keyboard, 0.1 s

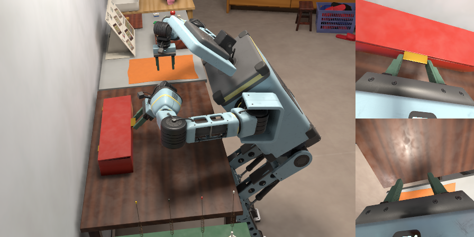R -113 991 1821, 0 100 0, -100 0 -8, 66. L -242 1062 1453, -70 71 -7, -10 0 100, 60. Base. Camera 1154, -3 59 81, 100 5 0

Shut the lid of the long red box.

L> f1 x3
